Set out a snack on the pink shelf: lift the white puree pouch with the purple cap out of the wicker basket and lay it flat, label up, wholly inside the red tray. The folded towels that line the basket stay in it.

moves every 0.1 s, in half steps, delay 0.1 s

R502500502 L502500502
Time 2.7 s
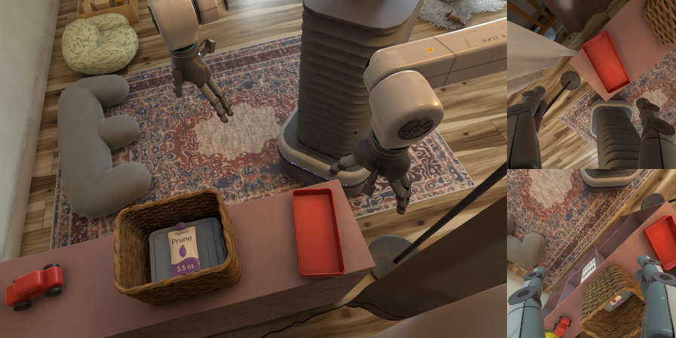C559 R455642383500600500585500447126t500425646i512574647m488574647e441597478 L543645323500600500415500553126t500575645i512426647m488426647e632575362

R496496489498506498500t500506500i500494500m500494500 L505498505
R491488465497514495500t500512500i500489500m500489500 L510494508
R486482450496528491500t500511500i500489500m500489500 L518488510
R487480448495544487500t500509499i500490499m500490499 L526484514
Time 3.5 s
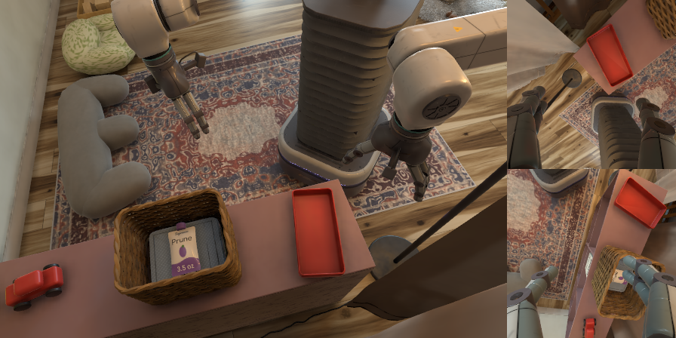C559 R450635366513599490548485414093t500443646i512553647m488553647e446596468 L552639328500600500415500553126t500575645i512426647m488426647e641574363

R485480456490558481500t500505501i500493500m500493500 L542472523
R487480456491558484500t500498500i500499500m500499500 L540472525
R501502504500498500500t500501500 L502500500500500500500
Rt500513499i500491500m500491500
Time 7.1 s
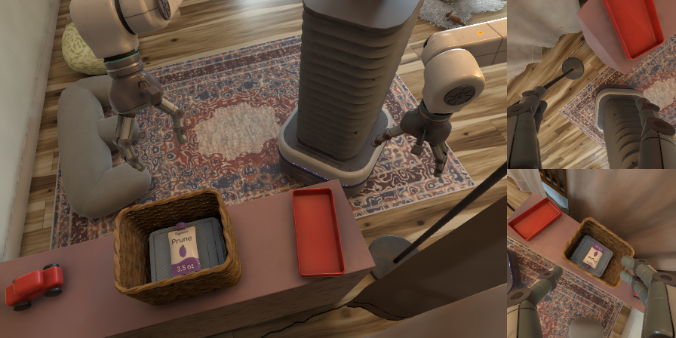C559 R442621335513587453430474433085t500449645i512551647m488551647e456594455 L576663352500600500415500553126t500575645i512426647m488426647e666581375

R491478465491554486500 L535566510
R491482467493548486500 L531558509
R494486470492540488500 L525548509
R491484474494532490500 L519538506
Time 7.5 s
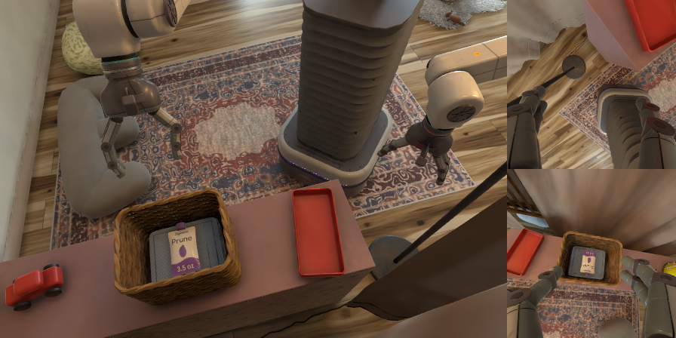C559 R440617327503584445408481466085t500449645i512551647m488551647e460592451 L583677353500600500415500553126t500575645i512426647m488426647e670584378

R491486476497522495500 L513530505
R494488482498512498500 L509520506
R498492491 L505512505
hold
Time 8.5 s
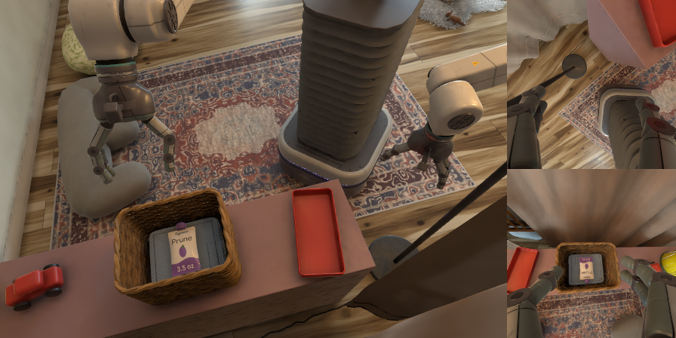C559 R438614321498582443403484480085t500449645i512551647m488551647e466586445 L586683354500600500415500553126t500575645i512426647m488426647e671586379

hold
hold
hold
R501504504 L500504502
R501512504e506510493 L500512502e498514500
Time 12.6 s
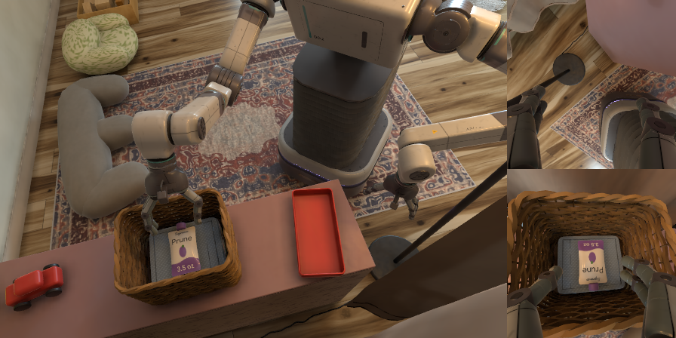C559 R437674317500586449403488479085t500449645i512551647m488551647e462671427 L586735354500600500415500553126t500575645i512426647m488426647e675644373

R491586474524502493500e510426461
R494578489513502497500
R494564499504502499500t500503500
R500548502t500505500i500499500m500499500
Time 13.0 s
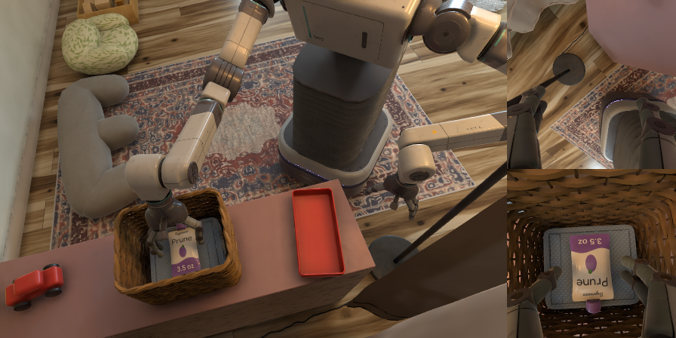C559 R435693311505593465402497479085t500449645i512551647m488551647e464659421 L586735354500600500415500553126t500575645i512426647m488426647e675644373

R501528504t500502500i500500499m500500499
Ri500499500m500499500
R501506504t500501500
Ri500499500
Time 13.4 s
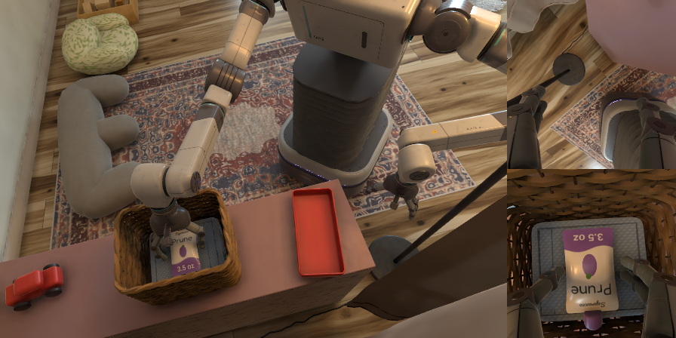C559 R435699311505593465402497479082t500452645i512550647m488550646e465661421 L586735354500600500415500553126t500575645i512426647m488426647e675644373

Rm500499500
L500502502
Rm500498500
Ri500499500
Rt500501500
hold
R501502504
Rm500498500
hold
Rt500501500
Ri500499500
hold
Rt500501500m500498500
Ri500499500
hold
Rt500501500
Ri500499500m500498500
hold
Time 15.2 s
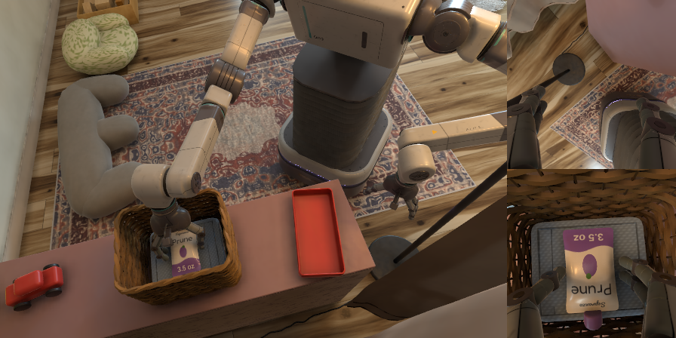C559 R435700310505593465402498479076t500454645i512547647m488548646e465661421 L586735354500600500415500553126t500575645i512426647m488426647e675644373

Rt500501500
Rt500502500i500499500
hold
Rm500498500
Rt500502500i500498500m500497500
Rt500502500
Rt500502500i500498500
Rt500502500i500498500m500497500
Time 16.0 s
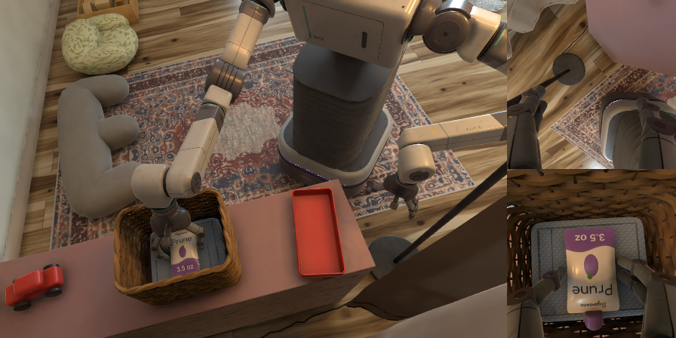C559 R435700310505593465402497479073t500456645i512545647m488546646e465661421 L586735354500600500415500553126t500575645i512426647m488426647e675644373

Rt500502500
Rt500502500
Rt500502500i500498500m500497501
Rt500502500
Rt500502500
Rm500498500
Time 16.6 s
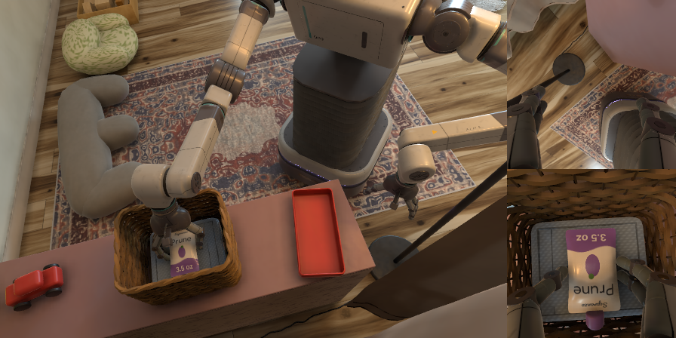C559 R435700310505593465402497479069t500458645i512544647m488544647e465661421 L586735354500600500415500553126t500575645i512426647m488426647e675644373

Rt500502500
hold
Rm500498500
Rt500505500i500496500m500496500
Rt500506500i500495500m500495500
R501496504t500506500i500495500m500494500
R501482504t500506499i500495500m500494500
R501460504t500506499i500495500
R501436504t500507499m500493499
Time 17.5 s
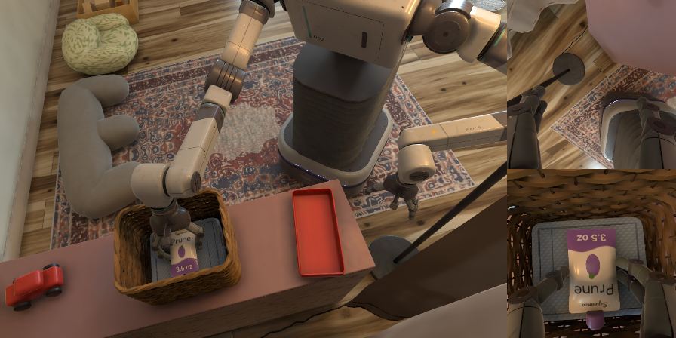C559 R435698310505593465402498479065t500460646i512541647m488543647e465661421 L586736354500600500415500553126t500575645i512426647m488426647e675644373

R505416505
R517404508
R531398509
R548404513502502498500
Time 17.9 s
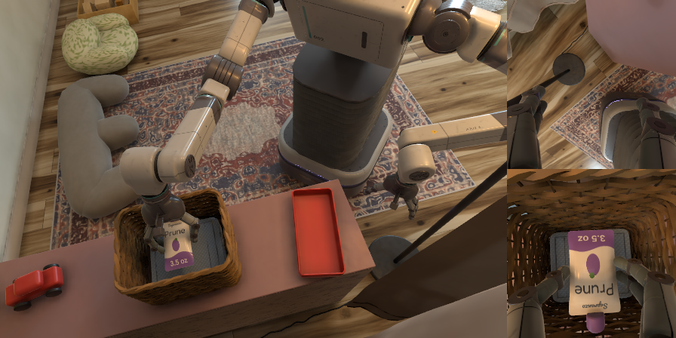C559 R437681311505593465402498479063t500461645i512539647m488542647e464655419 L586735354500600500415500553126t500575645i512426647m488426647e675644373

R568420519504506499500
R586438521504506499500e523496489
R599460524504506501500e528508492
R606478523504506501500e532516495
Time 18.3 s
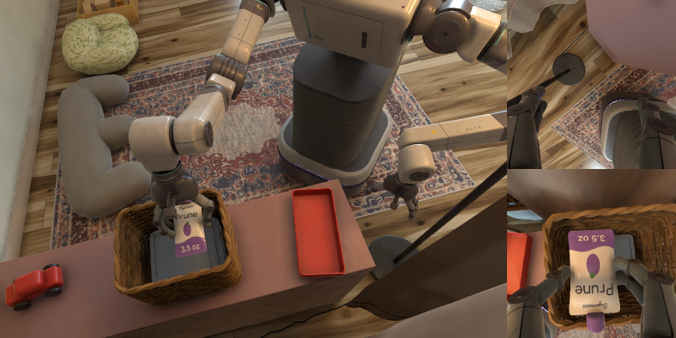C559 R451663314504594466402498482062t500461645i512539647m488541646e468653417 L586736354500600500415500553126t500575645i512426647m488426647e675644373

R609490524504506499500t500507499i500496499m500493499e519514498
R606500523504506499500e502508500
R605500525504506499500e496498501
R609500526504506499500e494488499
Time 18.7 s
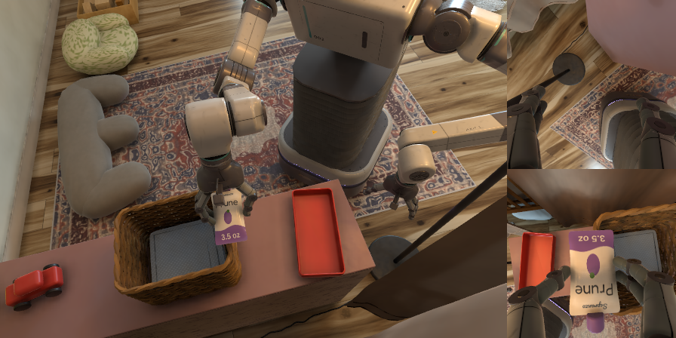C559 R474660318502595468401498487061t500462645i512538646m488541646e471658417 L586736354500600500415500553126t500575645i512426647m488426647e675644373

R607502523504506499500e495480495
R607510523504506499500e497478493
R602522522504506499500e497478493
R600538522505506497500e497478495
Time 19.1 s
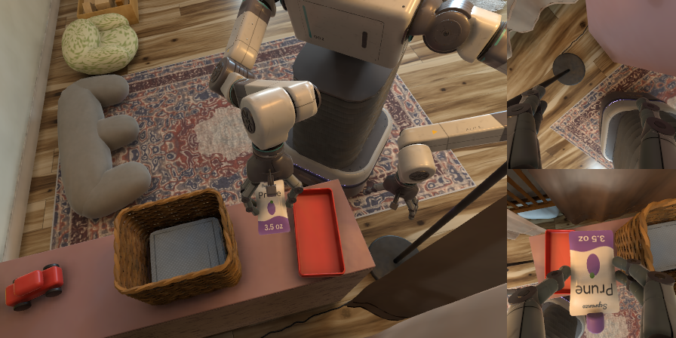C559 R498661323500596471400498492060t500462645i512537646m488541646e470657417 L586736354500600500415500553126t500575645i512426647m488426647e675644373

R588556521505506497500e495480497
R574576518504506499500e498492500
R554588514504504499500e510516500
R541594509502504498500e515534505
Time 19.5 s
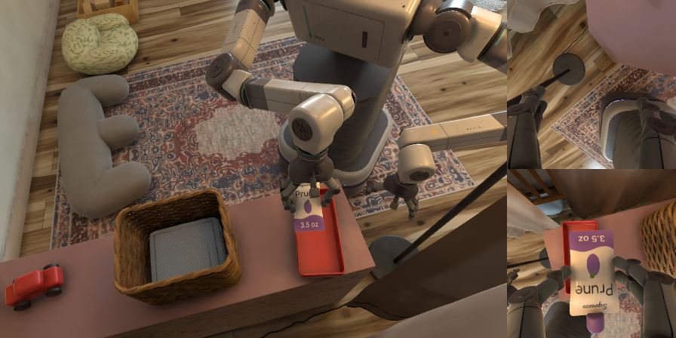C559 R518673327499597474400498497060t500462645i512537646m488541646e469654417 L586735354500600500415500553126t500575645i512426647m488426647e675644373

R527588508
R513574505
R505558503
R501540504
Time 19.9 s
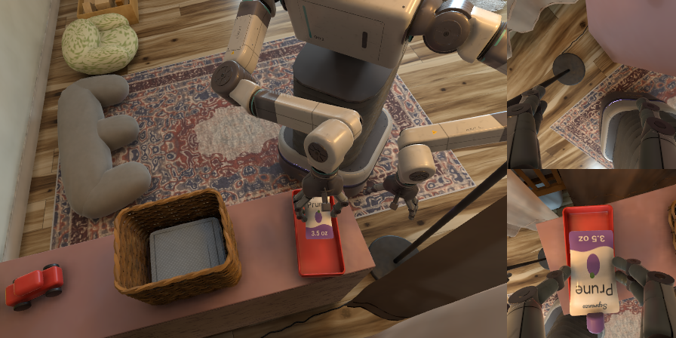C559 R524692328499597476400499499060t500462645i512537646m488541646e471662419 L586735354500600500415500553126t500575645i512426647m488426647e675644373

R499526504
R500514502
hold
hold
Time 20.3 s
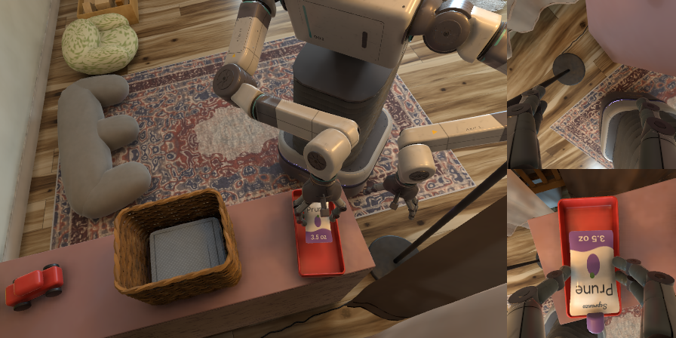C559 R524698328499597476400499499060t500462645i512537646m488541646e471665420 L586735354500600500415500553126t500575645i512426647m488426647e675644373

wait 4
R498498502
hold
hold
hold
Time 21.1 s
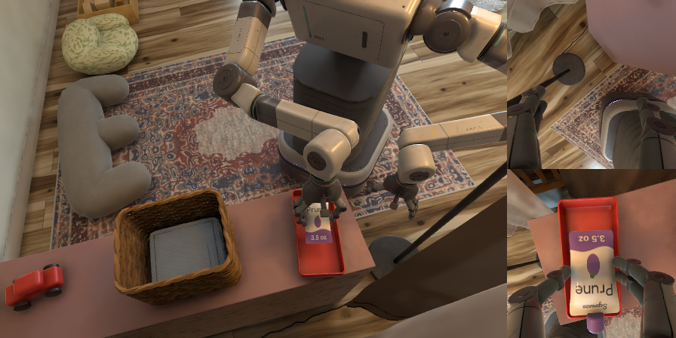C559 R524698328499597475400499499060t500462645i512537646m488541646e471665420 L586735354500600500415500553126t500575645i512426647m488426647e675644373

R502516502504502501500
R502532502508502500500
R502542502512500501500e520496492
R500546500512500501500e521494490
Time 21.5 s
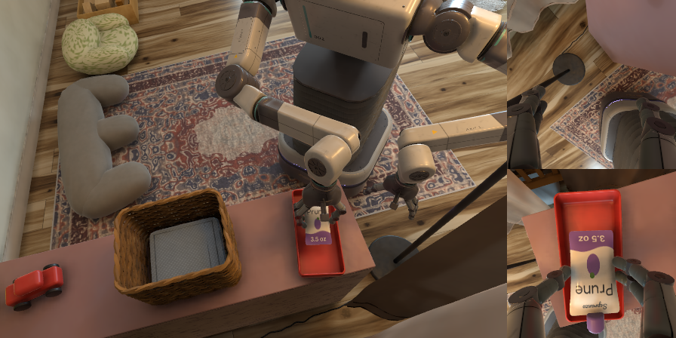C559 R525703328499598480400499500060t500462645i512537646m488541646e473666420 L586735354500600500415500553126t500575645i512426647m488426647e675644373

R502542500
R499536504502500500500
R499524504
R500516502
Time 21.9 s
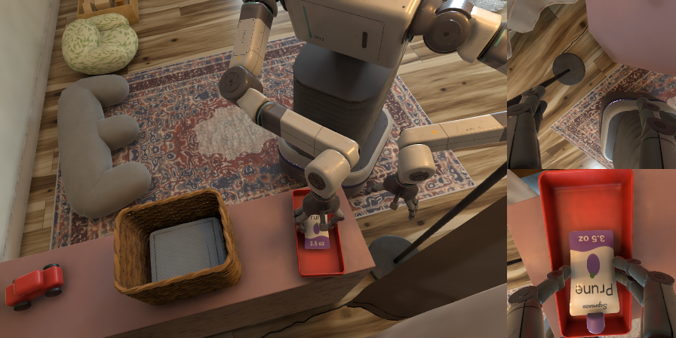C559 R525711328498599485400498499060t500462645i512537646m488541646e476667419 L586736354500600500415500553126t500575645i512426647m488426647e675644373

R500508502
hold
hold
Rt500505500i500499501m500495500
Rt500502500i500499500m500498500
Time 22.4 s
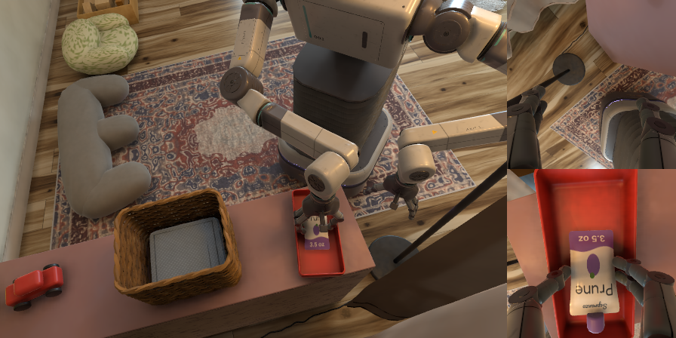C559 R525713328498599484400498499060t500462645i512537646m488541646e476668420 L586735354500600500415500553126t500575645i512426647m488426647e675644373

Rt500499500i500501500m500501500
Rt500498500m500501500
R500502502t500498500i500502500m500502500
Rt500498500i500503500m500503500
